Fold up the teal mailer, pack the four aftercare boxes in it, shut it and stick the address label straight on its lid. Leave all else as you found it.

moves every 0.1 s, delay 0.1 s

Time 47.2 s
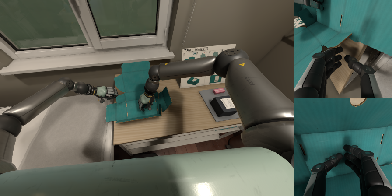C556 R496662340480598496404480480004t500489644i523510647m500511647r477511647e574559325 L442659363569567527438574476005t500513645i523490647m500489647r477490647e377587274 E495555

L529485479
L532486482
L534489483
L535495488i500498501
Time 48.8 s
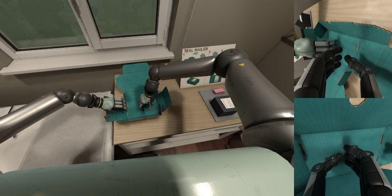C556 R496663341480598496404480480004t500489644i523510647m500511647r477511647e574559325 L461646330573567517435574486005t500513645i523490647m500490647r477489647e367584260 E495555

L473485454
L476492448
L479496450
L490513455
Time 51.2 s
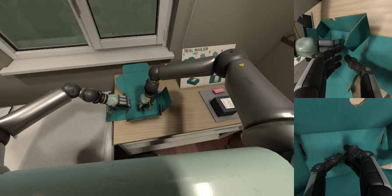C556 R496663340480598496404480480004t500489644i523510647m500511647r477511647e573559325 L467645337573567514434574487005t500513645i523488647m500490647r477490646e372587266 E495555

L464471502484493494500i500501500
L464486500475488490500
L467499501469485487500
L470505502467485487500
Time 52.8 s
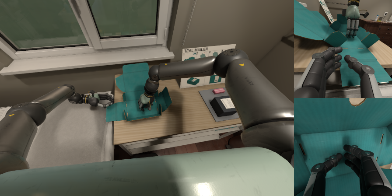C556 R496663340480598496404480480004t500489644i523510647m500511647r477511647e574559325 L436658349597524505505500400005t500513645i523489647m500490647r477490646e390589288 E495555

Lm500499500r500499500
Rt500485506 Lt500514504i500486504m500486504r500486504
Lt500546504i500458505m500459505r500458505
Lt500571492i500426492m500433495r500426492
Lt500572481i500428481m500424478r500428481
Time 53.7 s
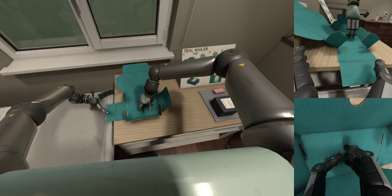C556 R496663340480598496404480480004t500489644i523510647m500511647r477511647e574559325 L436658350597524505505500400126t500595632i523403633m500402632r477402633e390589288 E495555

hold
Lt500503497
Lt500493507i500499499m500505504r500503503
Lm500512510
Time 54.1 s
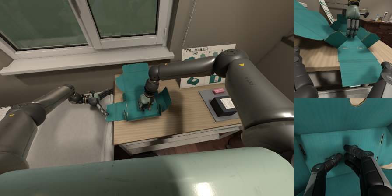C556 R496663340480598496404480480004t500489644i523510647m500511647r477511647e574559325 L436658350597524505505500400126t500602625i523398629m500397628r477398628e390589288 E495555

Lm500513510
Lm500513509
Lm500510506
Lm500508504
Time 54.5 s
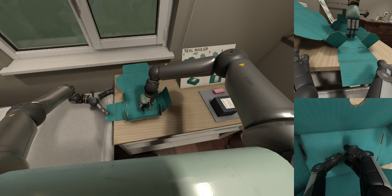C556 R496663340480598496404480480004t500489644i523510647m500511647r477511647e574559325 L436658350597524505505500400126t500595633i523397628m500410639r477400631e390589288 E495555

hold
hold
hold
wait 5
L515502503500501497500
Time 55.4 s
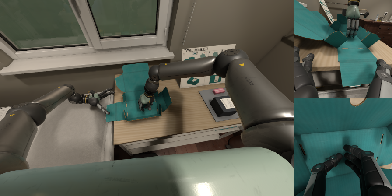C556 R496663340480598496404480480004t500489644i523510647m500511647r477511647e574559325 L436658350597524505505500400126t500594633i523397628m500418643r477401632e390589288 E495555

L529503507500501494500
Rt500485505 L537502508500502495500
L536501507500503497500
L536500506500506499500
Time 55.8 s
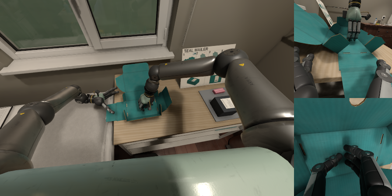C556 R496663340480598496404480480004t500489644i523510647m500511647r477511647e574559325 L446659352598518503503500400126t500594633i523397628m500418643r477401632e397592291 E495555

L534500503500508500500i500501501
L525499489501508500500i500504504
L514500473501507500500
L507502465502503501500i500504504
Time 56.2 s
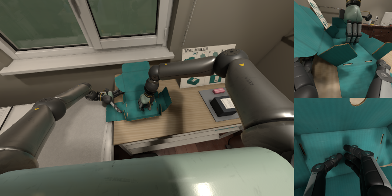C556 R496663340480598496404480480003t500490644i523510647m500511647r477511647e573559324 L459659351598517492492500400126t500594633i523398629m500418643r477401632e403592296 E495555

L506502467503500501500i500504503
L502500479i500502502
L501500492501500500500i500497498m500503502
Li500495496m500506504
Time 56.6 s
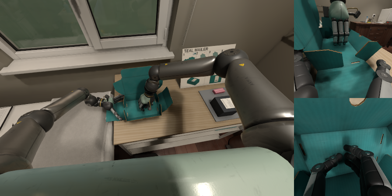C556 R496663340480598496404480480004t500489644i523510647m500511647r477511647e574559325 L462659340598518491490503401126t500594633i523402633m500414641r477401632e393597284 E495555

Lm500505504
L501500499i500510505m500496496r500504502
L502500496t500503497i500506503m500492492r500503501
L503500494t500506493i500500498m500487489r500498498
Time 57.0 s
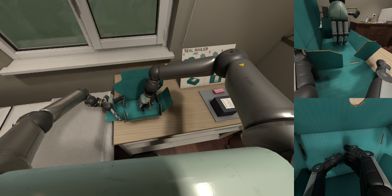C556 R496663340480598496404480480004t500489644i523510647m500511647r477511647e574559325 L462660339598518491491504401126t500594633i523400632m500413640r477402632e393598284 E495555

Rt500484506 L503500494501501501500t500508492i500492494m500482484r500494495
L503501493502500501500i500493495m500489493
L504501493502499500500i500495496m500494496
L505501494501498500500
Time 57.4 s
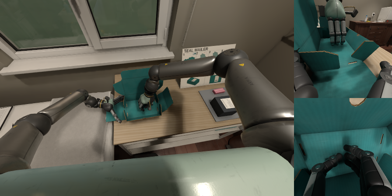C556 R496663340480598496404480480004t500489644i523510647m500511647r477511647e574559325 L462660337598519491490505401126t500600627i523396628m500400630r477400630e391599281 E495555

L506501495501497500500
L508501495501496500500
L511500496500493500500i500501500
L513500498500491499500
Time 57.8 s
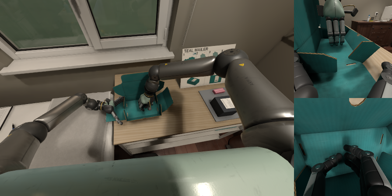C556 R496663340480598496404480480004t500489644i523510647m500511647r477511647e574559325 L464660335598519496495506400126t500602625i523396627m500397628r477400630e388603273 E495555

L514500499500490499500i500501501
L514499499499491500500
Rt500485505 L511498501497495500500
L507497504496498499500i500502502
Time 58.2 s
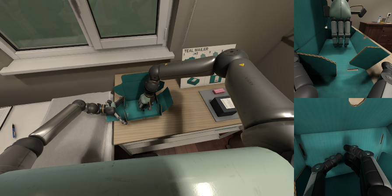C556 R496663340480598496404480480004t500489644i523510647m500511647r477511647e574559325 L468660336598518512511505401126t500602625i523395627m500397628r477400630e386610260 E495555

L504497505497500499500i500503502
L502497504498502500500i500503503
L502498502i500503502
hold
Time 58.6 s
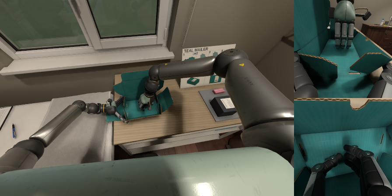C556 R496663341480598496404480480004t500489644i523510647m500511647r477511647e574559325 L468659338598517513513501401126t500603625i523397628m500398628r477400630e387610261 E495555

Li500503502
Li500502501
hold
Rt500485506 Lt500489510i500505505m500505505r500505505
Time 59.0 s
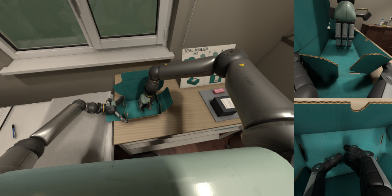C556 R496663340480598496404480480004t500489644i523510647m500511647r477511647e574559325 L468659338598517513513500401126t500603625i523399630m500398628r477400630e387610261 E495555

Li500506505m500510508r500509507
L503499500t500491508i500507506m500513509r500513509
Lt500496504i500509507m500513509r500513509
Lt501498502m500513508r500514507
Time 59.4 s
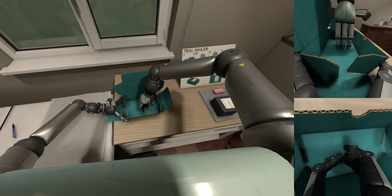C556 R496663341480598496404480480004t500489644i523510647m500511647r477511647e574559325 L468659338598517513513500401126t500596631i523402632m500404634r477406635e387610261 E495555

Rt500486505 Lt501498502i500505504m500514508r500514508
Lt501497502m500514507r500514507
L506500497t501497502i500503503m500514507r500514507
Lt502497502i499504503m500514507r500514506
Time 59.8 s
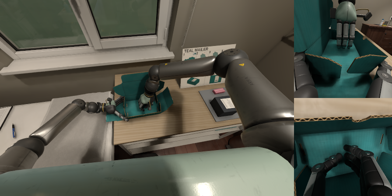C556 R496663340480598496404480480004t500489644i523510647m500511647r477511647e574559325 L468659339598517513513501401126t500596632i523406636m500412639r477414640e387610261 E495555

Lt502498502i499505504m500514507
hold
hold
hold
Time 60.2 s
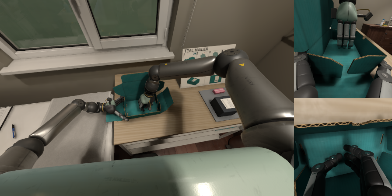C556 R496663340480598496404480480004t500489644i523510647m500511647r477511647e574559325 L467658339598518514514501401126t500596632i523408637m500417641r477419642e386610261 E495555

hold
Lt500496503i500502501m500506504r500505504
Lt500494504i500507504m500511504r500511504
hold
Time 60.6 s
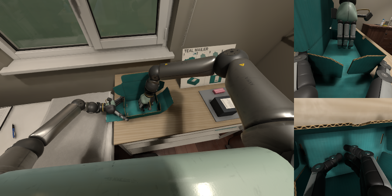C556 R496663340481598496404480480004t500489644i523510647m500511647r477511647e574559325 L467658339598517514514501401126t500595633i523408638m500416641r477417642e386610261 E495555

Li500505503m500512505r500513504
Li500503502
Lt500497503i500503502m500508504
Li500504502m500509504
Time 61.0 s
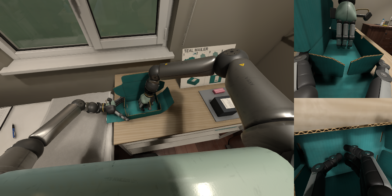C556 R496663341480598496404480480004t500489644i523510647m500511647r477511647e574559325 L468659339598518514514501401126t500593634i523412640m500421643r477423643e386610261 E495555

hold
hold
Rt500487505
hold
hold
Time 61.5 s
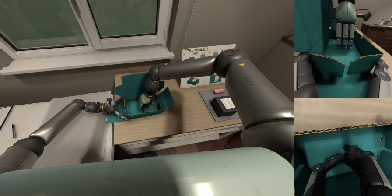C556 R496663340481598496404480480004t500489644i523510647m500511647r477511647e574559325 L467658339598518513513501401126t500593635i523414641m500421643r477423643e386610261 E495555

R501493498t500483505i500503500m500503500r500503500
R501475498t500479504i500507500m500507500r500507500
R502455499500500502500t500484501i500510500m500510500r500510500 Lr500506502
R506443499500500503500t500495498i500512500m500511500r500512500 Lm500506502r500506502
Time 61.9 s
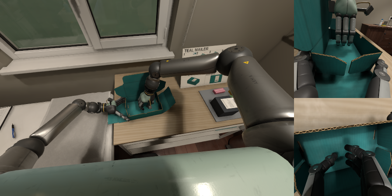C556 R496656339480598496404480480023t500474648i523514647m500515647r477514647e575556324 L469658338598517512512501401126t500593635i523416642m500425645r477426644e386610260 E495555

R514441499499499505500t500498497i500512500m500512500r500512500e528470492 Lt500496502m500507502r500507502
R524445502498499508500t500497497i500512500m500512500r500512500e541474486 Lm500507502r500507502
R535452506497499512500t500495498i500509500m500510500r500509500e554483478 Lt500496503m500506502r500507502
R545462509496499515500i500506500m500506500 Lt500500501m500505502
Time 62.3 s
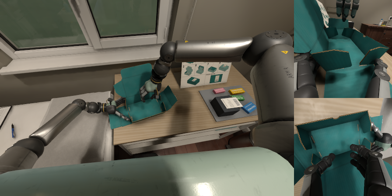C556 R503631341471595494407470480042t500469645i523528647m500528647r477528647e589544320 L469658337598517512512500401126t500589637i523416642m500432647r477433646e387610260 E495555

R553476513496500517500 Li500502501
R558486517496500518500 Li500503501
R560492518495500519500 Li500504502
R558495518495500519500e533510471 Li500504501
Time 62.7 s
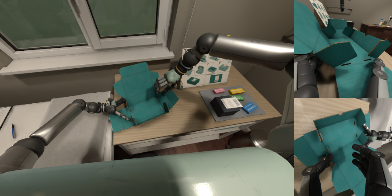C556 R525621347448584489418446482049t500466645i523532647m500532647r477532647e614545306 L469658338598517512512500401126t500590638i523418643m500436648r477436647e386610261 E495555

R555504520496500519500e518510480 Li500503501
R551514522497500518500e507513493 Li500503501
R541530523497500516500 Li500503501
R530544522497500514500 Li500504502
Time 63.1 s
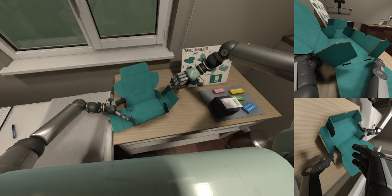C556 R548624357426566484436425486049t500466645i523532647m500532647r477532647e624550296 L468659338598517512512500401126t500590638i523422644m500436648r477436647e386610261 E495555

R515553513497500512500 Li500504501
R504553504498500511500 Li500504501
R494546498498500509500
R488534496499500507500 Li500502501
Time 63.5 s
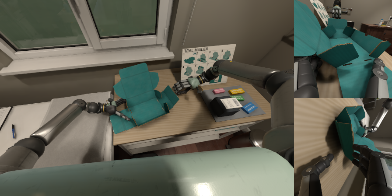C556 R554646361416550481451414489049t500466645i523533647m500532647r477532647e615564303 L469659337598517512512500401126t500589638i523427646m500436648r477436647e386610260 E495555

R490519497500500504500 Li500503501
R496506498
R499499499500501500500 Lt500499500
Li500502500
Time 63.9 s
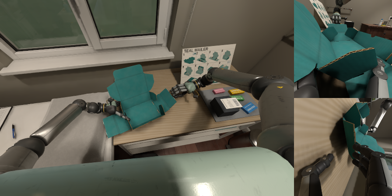C556 R551653361413545480456411490049t500466645i523533647m500532647r477532647e610572305 L468659337598517512512500401126t500589638i523429646m500436648r477436647e386610260 E495555

Li500503501
Ri500499500 Li500503501
Li500503501
Li500504501
hold
Li500504500
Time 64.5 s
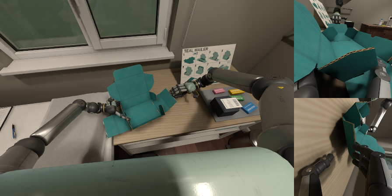C556 R551653361413545481456411490049t500466645i523533647m500532647r477532647e611572305 L468659337598517512512500401126t500588638i523434648m500436648r477436647e386610261 E495555

Ri500499499 Li500504500
hold
Li500503501
Li500503501
R500498499i500501501 Li500504500
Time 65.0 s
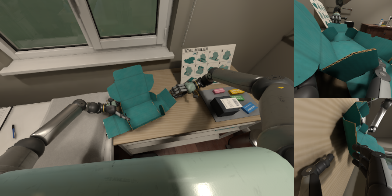C556 R551653361413545481456411490049t500466645i523532646m500532647r477532647e611572305 L469659337598517512512500401126t500588638i523439648m500436648r477436647e386610261 E495555

Li500504500
Li500504500
Li500503500
R500494499499501500500t500502500i500497500m500497500r500497500 L496499499t500499501i500504500
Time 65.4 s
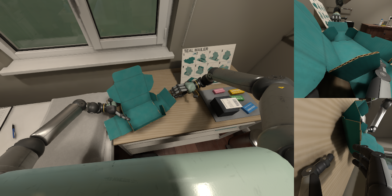C556 R551653361413545481456411490049t500466645i523533647m500532647r477532647e611572305 L469659337598517512512500401126t500589638i523442648m500436648r477436647e386610261 E495555

R501478499497503499500t500505500i500495500m500495500r500494500 L483499499t500498502i500504500
R501460499494506497500i500495500m500495500 L471499500t500497502
R502446499491508496500t500505500i500495500m500496500 L465498500
R499443494488510495500t500504499i500497499r500498499 L466497499
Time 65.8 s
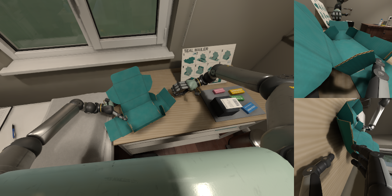C556 R551644361413546483453412497042t500469645i523529647m500529647r477528647e616567302 L462659338598518512512500401126t500588639i523446648m500436648r477436647e384608261 E495555

R491454479485513494500t500501500i500499500m500499500r500499500e531487469 L466496500
R482472463483515493500t500501500i500499500m500499500r500499500e532496460 L467496500
R474493452484515494500t500506499i500496499m500496499r500497499e527504461 L468495500
R469508447484514494500t500501500i500499500m500499500r500501500e519505467 L472495500
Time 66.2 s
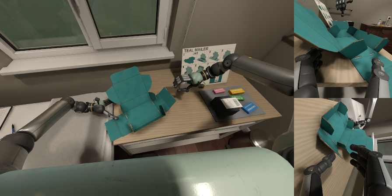C556 R548625353415552489447419524038t500471645i523526647m500527647r477526647e629561288 L447658338598517512512500401126t500585640i523447648m500436648r477436647e380602263 E495555

R468515445484514494500i500501500r500501500 L484497500
R468515446485514494500
R469514445485514494500m500501500 L501500499
R469514445485514494500
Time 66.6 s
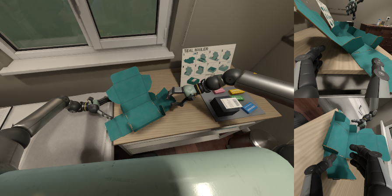C556 R534631331419558494448433553035t500473644i523526646m500525647r477526646e637563276 L439657338598517512512500401126t500585640i523447648m500436648r477436647e379598266 E495555

R469515446485513494500
R473517456487511495500
R480523478492507497500
R487524495496504499500e491512514
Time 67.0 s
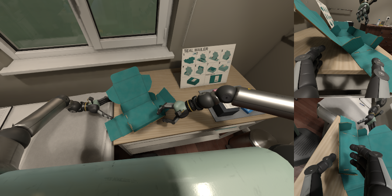C556 R521638309424564496455451575036t500473645i523526646m500526647r477526646e637566273 L440657339598517512512500401126t500585640i523447648m500436648r477436647e379598267 E495555

R494516501e494507510
hold
L500498498500499500500
hold
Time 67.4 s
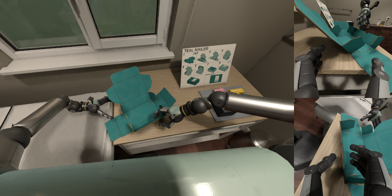C556 R518644308424565497458455578036t500473645i523526646m500526647r477526646e635570276 L440657338598518512512500401126t500585640i523447648m500436648r477436647e379598266 E495555

hold
hold
hold
R501499499
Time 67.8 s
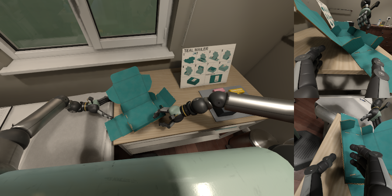C556 R518644308424565497458454578036t500473645i523526646m500526647r477526646e635570277 L440656339598517512513500401126t500585640i523447648m500436648r477436647e379598266 E495555

R501499499
R501500499
hold
hold
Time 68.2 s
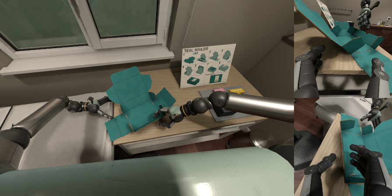C556 R518644308424565497458454578036t500473645i523526646m500526647r477526646e635569276 L440656339598517512513500401126t500585640i523447648m500436648r477436647e379598266 E495555

R497511503501499500500m500499500
R493522507502498501500t500503500i500496500m500496500r500496500
R492527508502498501500i500499500m500498500r500499500
R493525508502499501500t500510498i500495499m500495499r500495499
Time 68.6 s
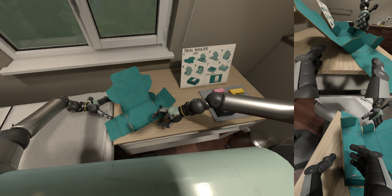C556 R517649310424564496457453577034t500473645i523526646m500525647r477525646e633572279 L439656339598518512513500401126t500585640i523447648m500436648r477436647e379598266 E495555

R496515504t500501500i500498500m500499500r500498500 L501499499
Rt500504499i500497499m500497499r500497499
Rt500510497i500494499m500493499r500494499
Rt500498501i500500501m500500501r500500501
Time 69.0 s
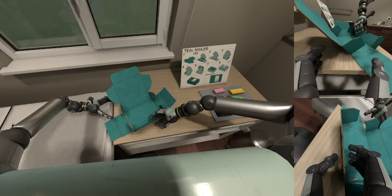C556 R515656312423564497456451576026t500478644i523522646m500522646r477522646e630577281 L440657338598517512513500401126t500585640i523447648m500436648r477436647e379598266 E495555

Rm500502501
Rr500503501
Rt500502501i500497500m500496500r500497500
Ri500495500r500495500
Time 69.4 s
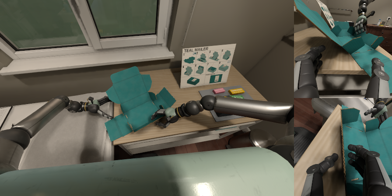C556 R515656312423564497456451576026t500478644i523522647m500521647r477521647e630577281 L440657339598517512513500401126t500585640i523447648m500436648r477436647e379598266 E495555

Ri500495500m500495500r500495500
Rt500505500i500495500m500495500r500495500
Rt500505500i500495500m500495500r500495500
Rt500505500i500495500m500495500r500495500
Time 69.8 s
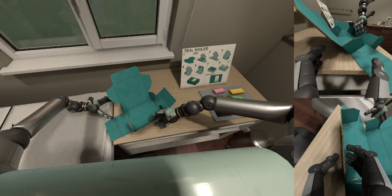C556 R515656312423564497456451576015t500482645i523516647m500515647r477516647e630577281 L440656339598517512513500401126t500585640i523447648m500436648r477436647e379598266 E495555

Rt500505500i500495500m500495500r500495500
Rt500505500i500495500m500495500r500495500
Rt500505500i500494500m500495500r500495500
Rt500505500i500494500m500494500r500494500
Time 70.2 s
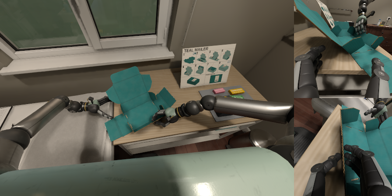C556 R515656312423564497456451576006t500487645i523511647m500510647r477511647e630577281 L440656339598517512513500401126t500585640i523447648m500436648r477436647e379598266 E495555

Rt500505500i500495500r500494500
Rt500503499i500499499m500498499r500498499
Rt500508496i500497498m500496497r500496497
Rt500513493i500494497m500493496r500493496
Rt500514492i500493497r500492496
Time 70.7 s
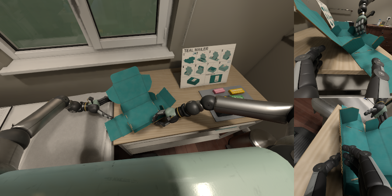C556 R515656312423564497456451576000t500490645i523506647m500507647r477508647e630577281 L440657339598517512513500401126t500585640i523447648m500436648r477436647e379598266 E495555

Rt500514493i500493497m500492497r500491496
hold
hold
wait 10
R499499500500504500500
